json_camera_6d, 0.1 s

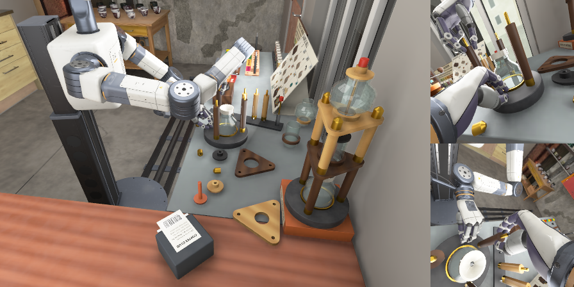R 16 -229 1143, 0 79 62, -67 -46 58, 18, tips 16 30 125, 24 63 125, 7 63 125, -10 43 56, -22 42 51. L -30 -80 1189, 61 72 34, -79 58 19, 3, tips 16 -39 124, 24 -56 126, 6 -56 125, -10 -40 66, -22 -39 60. Base. Camera 710, 0 -79 -61
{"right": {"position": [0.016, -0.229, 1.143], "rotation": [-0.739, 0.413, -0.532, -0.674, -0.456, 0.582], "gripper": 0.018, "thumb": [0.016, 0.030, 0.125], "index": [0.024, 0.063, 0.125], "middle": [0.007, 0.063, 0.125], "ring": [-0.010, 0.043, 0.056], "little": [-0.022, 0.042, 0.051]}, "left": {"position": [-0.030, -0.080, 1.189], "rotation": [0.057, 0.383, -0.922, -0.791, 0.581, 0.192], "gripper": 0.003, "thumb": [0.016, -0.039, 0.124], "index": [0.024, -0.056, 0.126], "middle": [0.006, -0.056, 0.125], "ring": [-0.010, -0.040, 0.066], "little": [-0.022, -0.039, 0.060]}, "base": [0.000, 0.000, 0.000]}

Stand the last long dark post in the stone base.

{"right": {"position": [0.016, -0.229, 1.142], "rotation": [-0.963, 0.163, -0.213, -0.268, -0.587, 0.764], "gripper": 0.003, "thumb": [0.017, 0.048, 0.119], "index": [0.022, 0.056, 0.123], "middle": [0.006, 0.055, 0.122], "ring": [-0.010, 0.042, 0.056], "little": [-0.021, 0.042, 0.051]}, "left": {"position": [-0.030, -0.075, 1.193], "rotation": [0.060, 0.389, -0.919, -0.795, 0.576, 0.191], "gripper": 0.019, "thumb": [0.012, -0.023, 0.127], "index": [0.024, -0.056, 0.125], "middle": [0.006, -0.056, 0.125], "ring": [-0.010, -0.040, 0.065], "little": [-0.021, -0.039, 0.060]}, "base": [0.000, 0.000, 0.000]}
